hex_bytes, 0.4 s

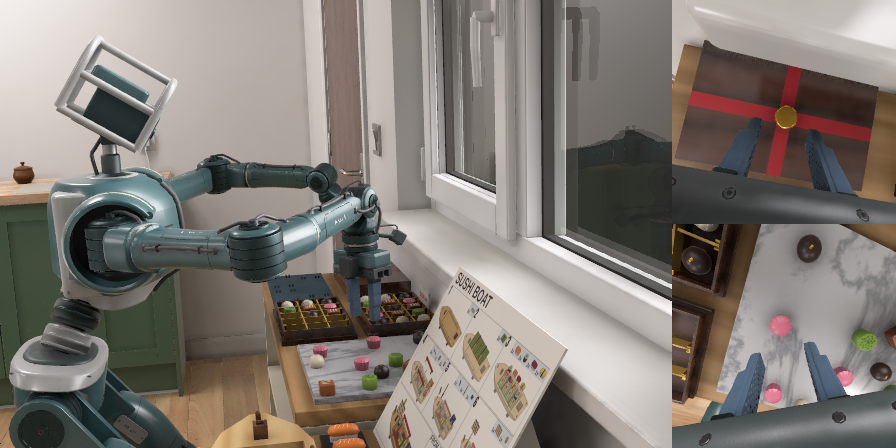R 34 459 1595, 2 100 -2, 67 -3 -74, 42. L 41 455 2134, 42 91 6, 14 0 -99, 46. Base. Camera 544, -1 18 98, 100 5 0

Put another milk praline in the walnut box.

675D738487DA8094E29E380080080080080080094B800800800
